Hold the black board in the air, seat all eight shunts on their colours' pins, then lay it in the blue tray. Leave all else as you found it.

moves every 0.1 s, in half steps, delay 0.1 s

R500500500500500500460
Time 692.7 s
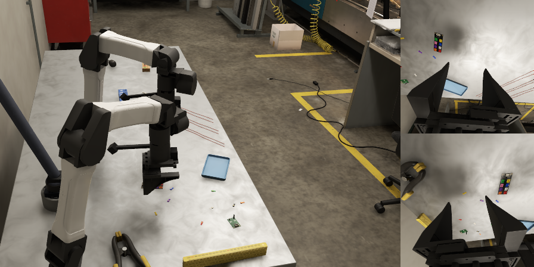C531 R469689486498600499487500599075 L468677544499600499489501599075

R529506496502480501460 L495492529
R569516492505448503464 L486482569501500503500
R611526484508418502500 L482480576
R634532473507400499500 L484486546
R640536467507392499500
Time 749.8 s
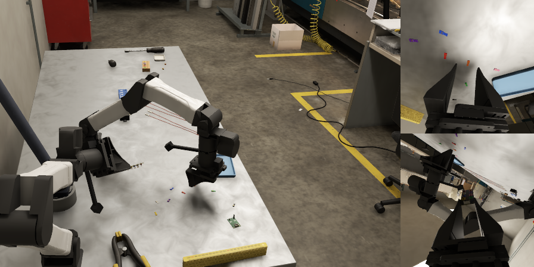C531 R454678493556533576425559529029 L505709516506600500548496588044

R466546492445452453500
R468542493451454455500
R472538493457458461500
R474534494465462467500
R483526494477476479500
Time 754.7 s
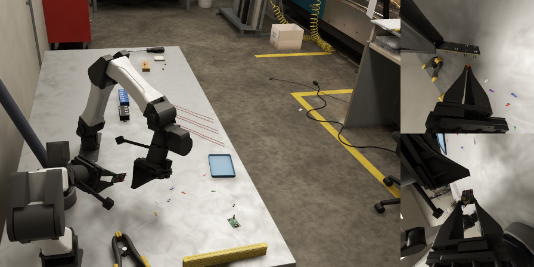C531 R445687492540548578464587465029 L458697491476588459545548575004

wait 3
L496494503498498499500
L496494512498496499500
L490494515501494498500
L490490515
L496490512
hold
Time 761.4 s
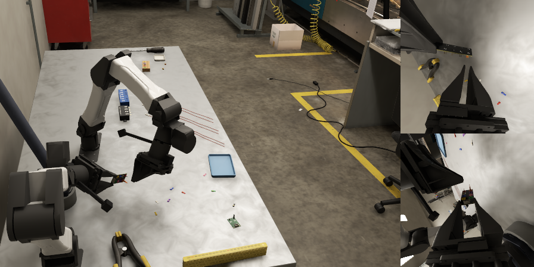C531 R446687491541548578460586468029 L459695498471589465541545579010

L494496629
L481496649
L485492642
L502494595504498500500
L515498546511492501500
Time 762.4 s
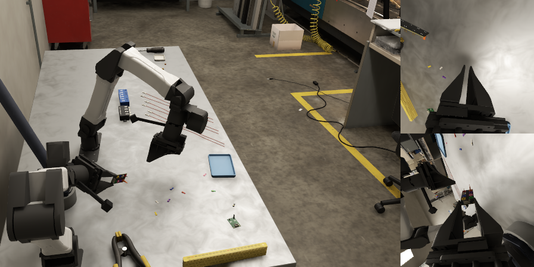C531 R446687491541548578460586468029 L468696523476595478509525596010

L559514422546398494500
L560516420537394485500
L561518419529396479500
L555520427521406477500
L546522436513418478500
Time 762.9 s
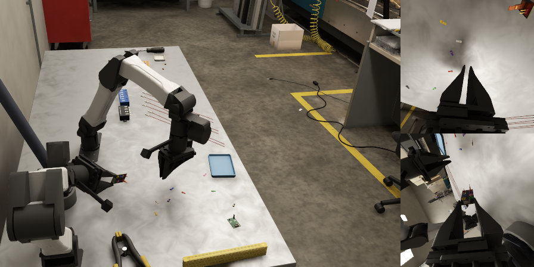C531 R446687491541548578460586468029 L481698504497600497430500571010

L528530458511440483500
L514540476508462488500
L503558490504482496500
L496570498
L495558502504498502500
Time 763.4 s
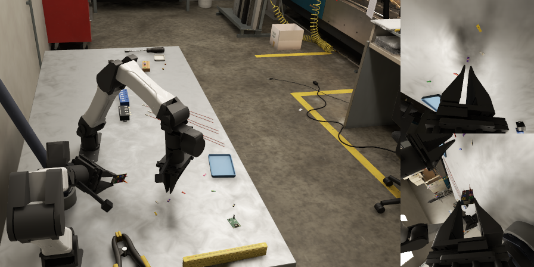C531 R446687491541548578460586468029 L486706497507600503408506540010

hold
hold
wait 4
L498526504504500500510
L499536506
L499538506504502502500
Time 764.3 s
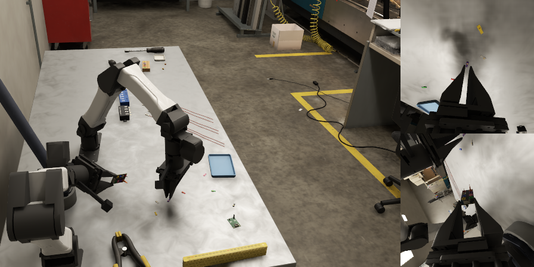C531 R446687491541548578460586468029 L486710497507600504408505539017

L498536504
hold
L498530504
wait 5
L498530504504500502485
hold
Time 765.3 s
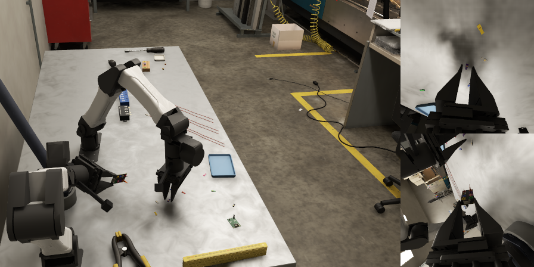C531 R446687491541548578460586468029 L486713498507600504409505540020

L503530504
hold
hold
L504530502503500499497
hold
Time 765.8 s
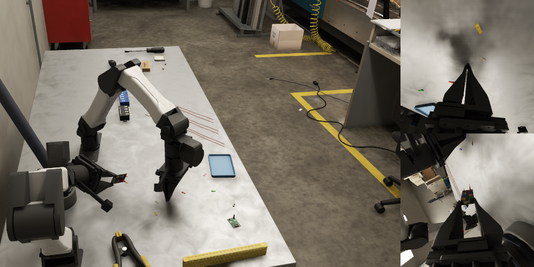C531 R446687491541548578460586468029 L485713498506600504408504540004

hold
L506478496497502496505
L506430492493504492500
L504416487487516491500
L505422480480528490500
L493438474476550495500
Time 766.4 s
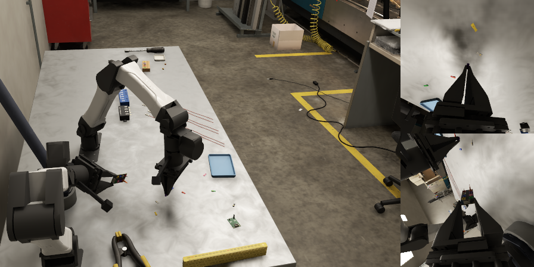C531 R446687491541548578460586468029 L485706498507600501411506546004

L478450478474570498500
L459466479473588500500
L445476479470598498500
L445480479467602495500
L442480478462606490500
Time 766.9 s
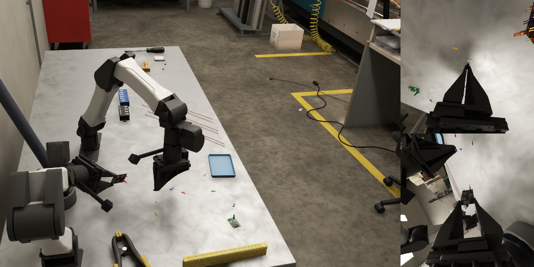C531 R446687491541548578460586468029 L475700493498598479459519589004

L443478476460602487500
L442480478461594485500
L445482479463580484500
L450482484468564484500
L456484489477542488500
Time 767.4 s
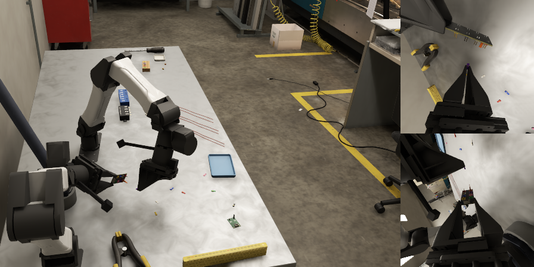C531 R446687491541548578460586468029 L462697489481589459533545583004

L464486496487524496500
L473492504500512504500
L481496515508504511500
L487496513
L495500502502502505500
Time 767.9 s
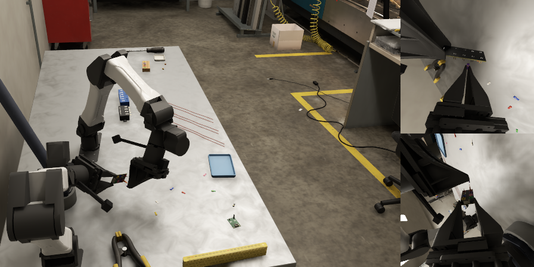C531 R446687491541548578460586468029 L455696491474588459543548576004

hold
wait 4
L494498504503502504500
L488498510504504504500
L488498514504504504500
L489498513504502504500
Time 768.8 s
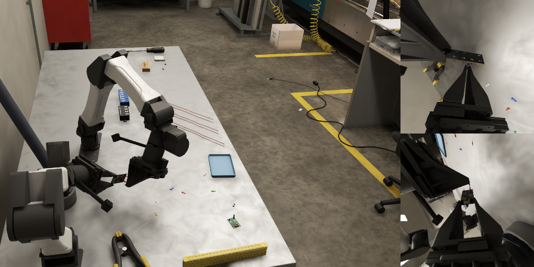C531 R446687491541548578460586468029 L454696492472588462543547577004

hold
L495498506
L496498504
hold
hold
hold
hold
L496498503
L497498501
L499498502500500500500
hold
hold
hold
hold
hold
hold
hold
R500498500
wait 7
L493498505504500502500
L488496510504500504500
R501500498500502500500 L489496513504500504500
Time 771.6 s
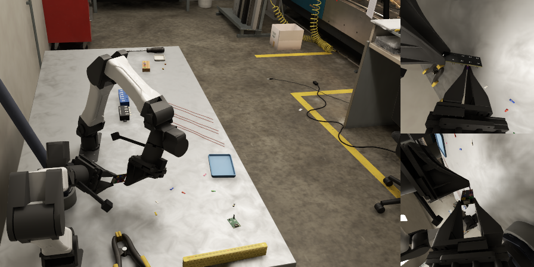C531 R446687491541548578460586468029 L453695493470588463543547577004

R504502496 L486496511506500505500
R513506487496508496500 L474494516508500511500
R521510477490510493500 L465492525513500515500
R532516467486516488500 L454488533516502521500
R540520455481520484500 L441484542521502526500
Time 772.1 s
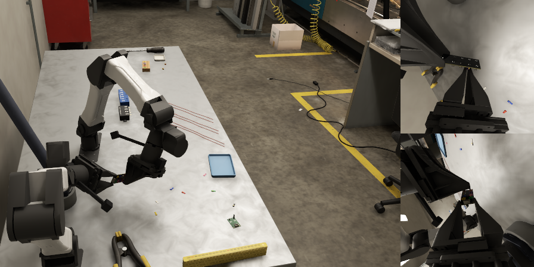C531 R446687491542548577460586468029 L451695494468588465542546578004

R546522449479524483500 L435482546523502530500
R548524444476526481500 L431480548524502532500
R551524443
R547524445478524482500 L437482547523502530500
R534518459484518487500 L454488535519500521500
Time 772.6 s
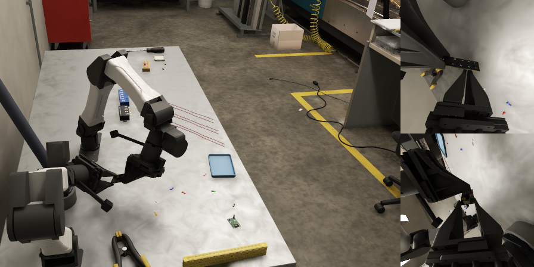C531 R446687491542548577460586468029 L450695494466588466541546579004

R521512477490510493500 L470492523512500513500
R511508487495504497500 L486496515506500505500
R502504496498500499500 L496500507504500502500
R501502498 L496500504502500501500
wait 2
R518510482492508494500 L479496516507502508500
R529516468487514489500 L463492524513502515500
R538522454481520484500 L454492530519502521500
R547526445476524481500 L442490536523502525500
R550526440475526479500 L437488540527502527500
R554528437 L437488542529504528500
R554528437475528479500 L436488544529504528500
L436486544
L436486544528502530500
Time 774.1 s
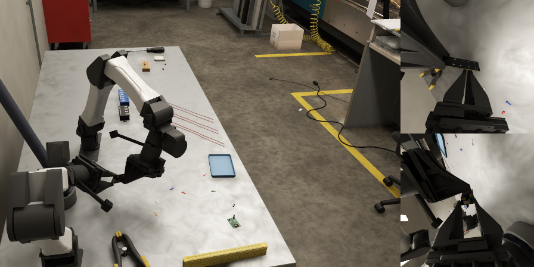C531 R446687491542548577460586468029 L450695494467589467541545579004

R550526440475526479500 L438488543526502529500
R538520456480518486500 L454490533519502521500
R523514471488512492500 L471492521512500513500
R513510484494506495500 L487496513506500505500
R505504494496502498500 L498498504504500502500
R504504496498502499500 L499498502502500501500
hold
hold
L496498503502500501510
L497498501502500501506
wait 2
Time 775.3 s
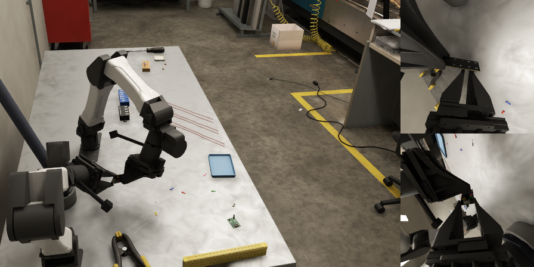C531 R446687491542548577460586469029 L451695494468589467541544580010

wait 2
L525494495
L552492490503498499500
L584494497504488500500
L606502517509474500500
L622510547521452499500
L627514572530432497500
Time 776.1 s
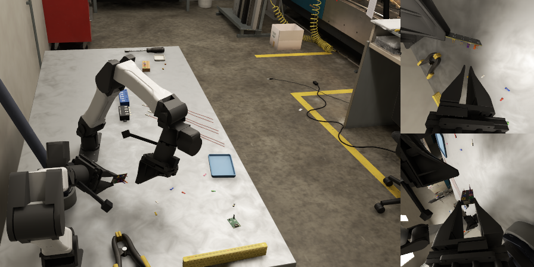C531 R446687491542548577460586469029 L465693493472590466535543583010

L631514592538414499500
L631516601541404498500
L625520607542398496500
L615524609540396496500
L602528600535402493500
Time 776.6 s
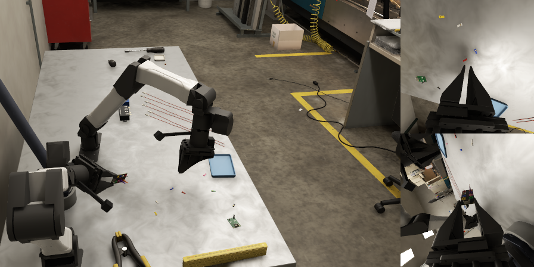C531 R446687491542548577460586469029 L499696517497599485462513591010

L584530587530414493500
L559538570522436496500
L537548547516458499500
L517562529509476500500
L504572515
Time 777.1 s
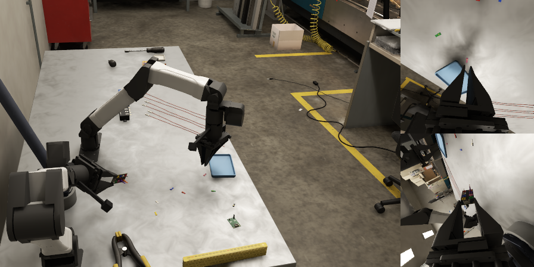C531 R446687491542548577460586469029 L515702532506600504420502560010

L497556510
L501528507
hold
hold
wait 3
L498524504504498502510
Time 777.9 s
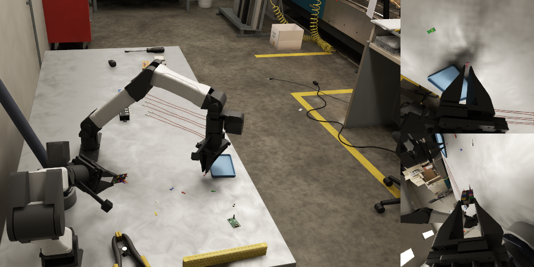C531 R446687491542548577460586469029 L515710533506600505418502557010

L497534501
L498538504
L500536504
L500530504
hold
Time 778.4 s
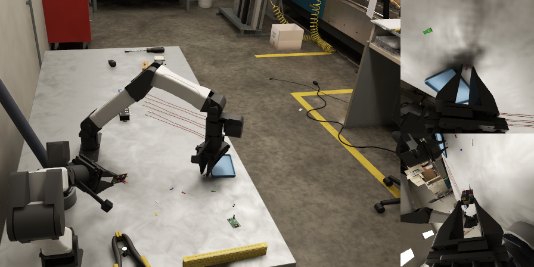C531 R446687491542548577460586469029 L515713533506600505418502557020

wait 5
L498528504504500502485
hold
hold
hold
hold
L498528504504498502497
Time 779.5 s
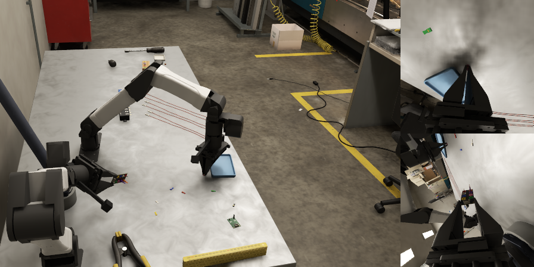C531 R446687491542548577460586469029 L515713533506600506418502557005

hold
hold
L504474497497502496505
L503426490493506492500
L489422472487522494500
L478440460483538494500
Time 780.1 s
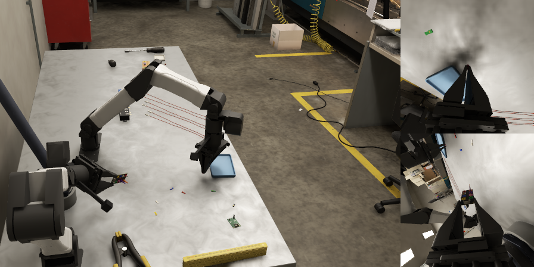C531 R446687491542548577460586469029 L514709532505600504419502559004

L456458440476562495500
L432468426470582498500
L411478413463596497500
L402486406460604496500
L392486403459604493500
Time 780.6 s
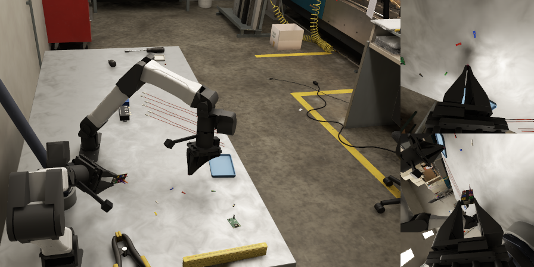C531 R446687491542548577460586469029 L499703516499598478468520592004

L390482403459600488500
L390478407460590487500
L391474414464578487500
L394468425476554490500
L401464435486532493500
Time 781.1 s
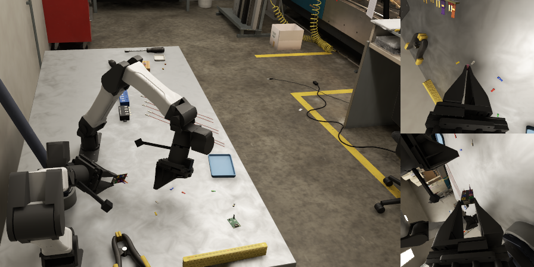C531 R446687491542548577460586469029 L472700494480588457539547579004

L413460450
L427462468497502496500
L452478494504498504500
L475494514511498510500
L489500517512500508500
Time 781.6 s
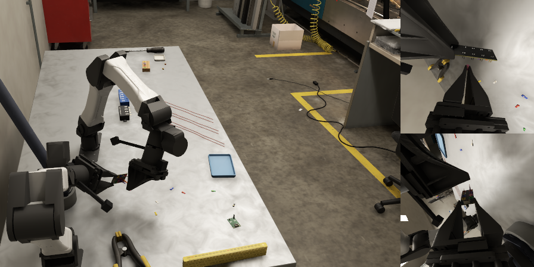C531 R446687491542548577460586469029 L455695487475588459545548576004

hold
L504502500
hold
L505506503502498501500
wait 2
R503500499500500500500 L492502507504498504500
R502496501503502499500 L482498513507498508500
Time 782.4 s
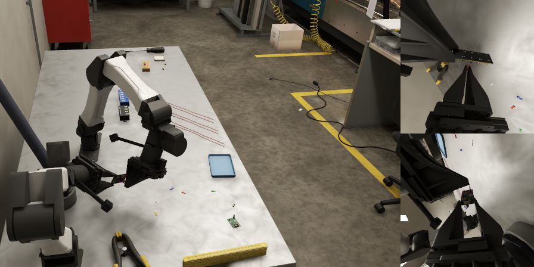C531 R446687491542548577460586469029 L453694488473588461544547577004

L480498517508498511500
R502496501 L480498517508498511500
R504496502 L483498512507498508500
hold
hold
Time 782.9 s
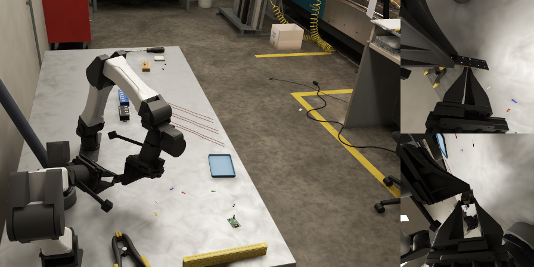C531 R446687491542547577460586469029 L451693491470589465541546579004

hold
hold
R501496503
hold
hold
R502498501500500500500 L496500504501500503500
R501500498498500499500 L496500504500502500500
L494500504
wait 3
L496500503500502500500
hold
hold
R501496503503500499500 L499500502
L500500500498500499500
R499496502502500501500 L501500498
hold
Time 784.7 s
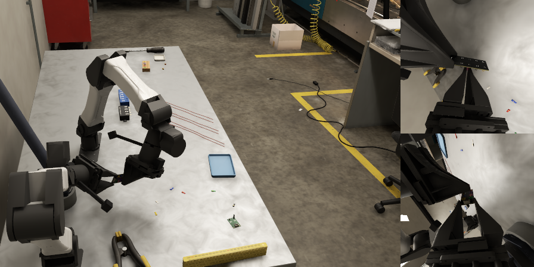C531 R446687491542547578460586469029 L451693491470589464542546579004

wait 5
R501500498500500500500 L494498504501500503500
R502502496498500499500 L492498507503500504500
R502504496 L491498509503500504500
R504504493496502498500 L487496509504502506500
R512508486494506495500 L478494518506500510500
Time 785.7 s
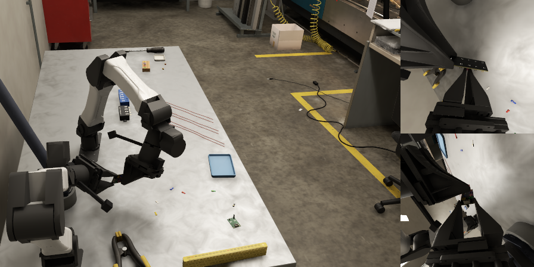C531 R446687491542547577460586469029 L450693491469589466541545579004

R521512475490510493500 L466492523511502514500
R529516465486514488500 L454488533514502521500
R538520454481518484500 L443484543521502526500
R544524448478522482500 L437482547521502529500
R546526445476524481500 L436480548523502530500
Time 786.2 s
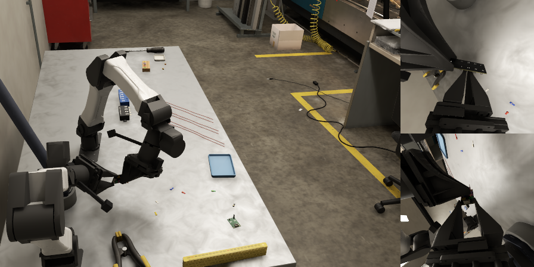C531 R447687491543547577461586469029 L449693492466588467540545579004

R546526443 L436482548523502530500
R543526445478522482500 L438482547521502529500
R531520460482516487500 L455486536517502520500
R520514474490510493500 L472492524512500513500
R510508485493504496500 L486496515506500505500
R501504494496502498500 L496498507504500502500
R501504494498500499500 L496498504502500501500
L495498506
R503504495
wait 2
L496498504502500501510
L496498504502500501506
hold
L496500507503500499497
hold
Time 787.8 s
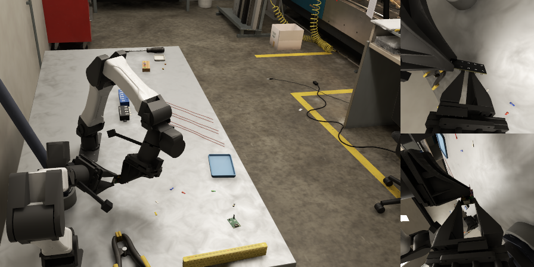C531 R446687491542547577460586469029 L449693492467588466540546579010

L496498507502500501505
hold
hold
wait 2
L526494493
L559492485503500499500
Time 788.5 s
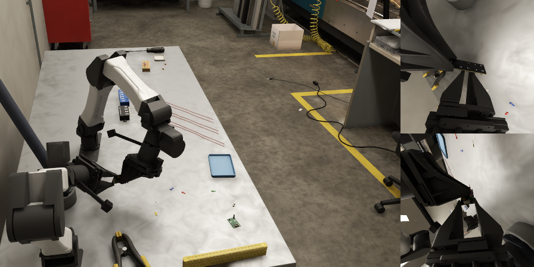C531 R446687491542547577460586469029 L449693492467588466540545580010

L598496491501494489500
L623506514503486481500
L645516537513476475500
L659522548521468470500
L662528556527462469500
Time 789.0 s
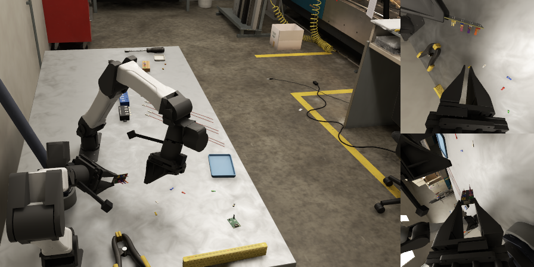C531 R446687491542547577460586469029 L473692492480592466538540584010

L659532562532460467500
L650538562534458468500
L635542556533460470500
L609544550527464473500
L586542543522470478500
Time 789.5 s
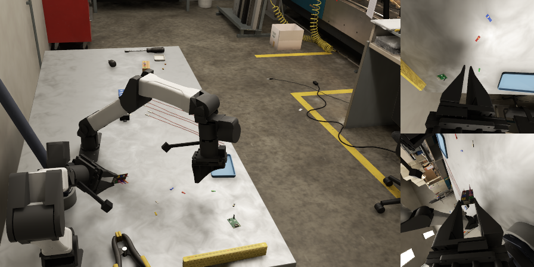C531 R446687491542547577460586469029 L514699505521597490514507599010

L553534533513480484500
L529524519505490489500
L507516513
L503500508500496496500
hold
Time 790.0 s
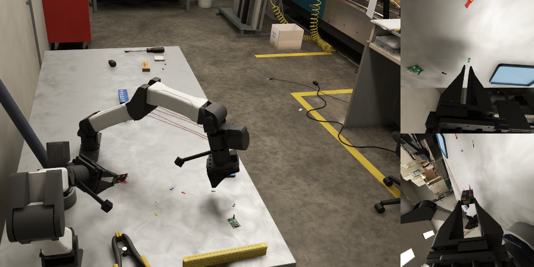C531 R446687491542547577460586469029 L522707510529596500504498600010

hold
hold
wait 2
L511484501497498492510
L510494498
L509502500
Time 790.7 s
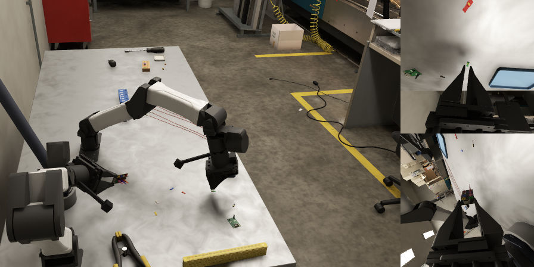C531 R446687491542547577460586469029 L521709510528596500504498600012

L512504504
L510498503
hold
hold
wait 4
L508488502499496493486
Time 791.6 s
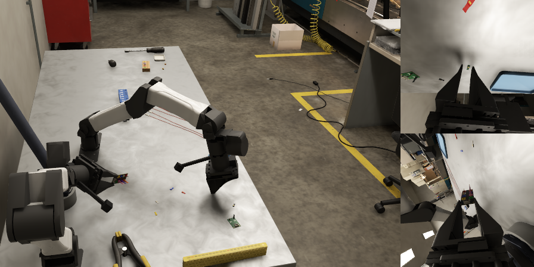C531 R446687491542547577460586469029 L522712510529596500504499600020

hold
L509490504
L507490504500498496497
hold
hold
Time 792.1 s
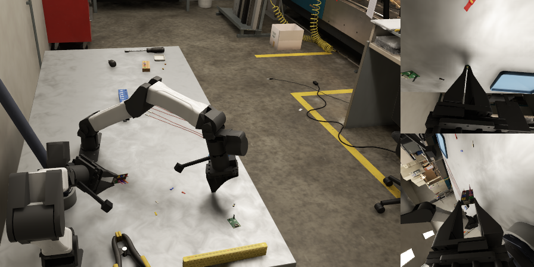C531 R446687491542547577460586469029 L522712510530595500503499600004

L507488504500498496505
hold
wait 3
L506478501501500498500
L504464502500498500500
L500456509497486496500
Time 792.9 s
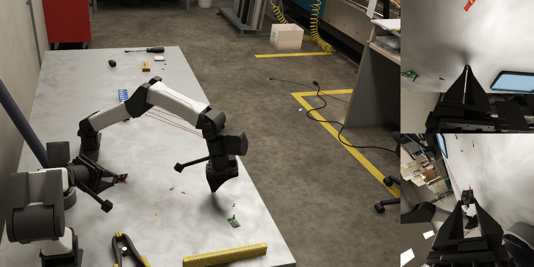C531 R446687491542547577460586469029 L522709510530595500503499600004

L486464515497468496500
L456478534496436500500
L437484547493410496500
L431482544495406493500
L444484532496420489500
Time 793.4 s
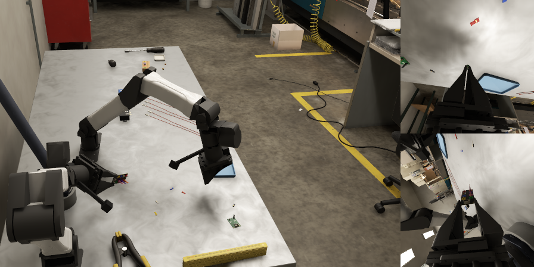C531 R446687491542547577460586469029 L514706514527596509466501594004

L467504521500450496500
L481530511504478502500
L494538504504494502500
L496544503
L495548502
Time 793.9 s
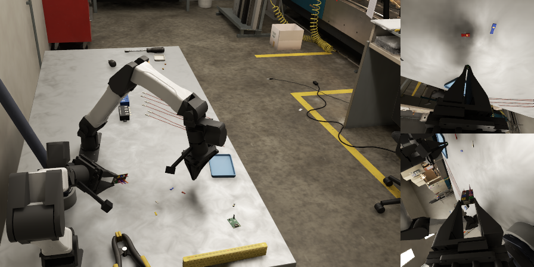C531 R446687491542547577460586469029 L506708519524595518433503574004

L493546501
L495536502
hold
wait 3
L497524501502500501510
hold
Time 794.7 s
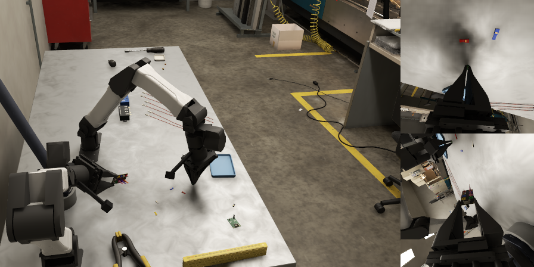C531 R446687491542547577460586469029 L506712519524595518433502574004

L496526500
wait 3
L503486499499500497500
L508454497493500496500
L505466498481502515500
L506490501470502534500
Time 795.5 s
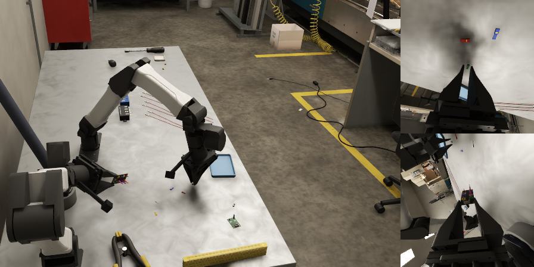C531 R446687491542547577460586469029 L506711519524596517433503574014

L512506504477500529500
L504514504490500515500
hold
hold
L495512502
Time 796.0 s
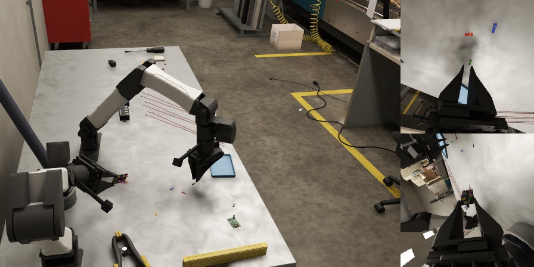C531 R446687491542547577460586469029 L507709519510599503433504574014

hold
hold
hold
L493524501502500505506
L488540501
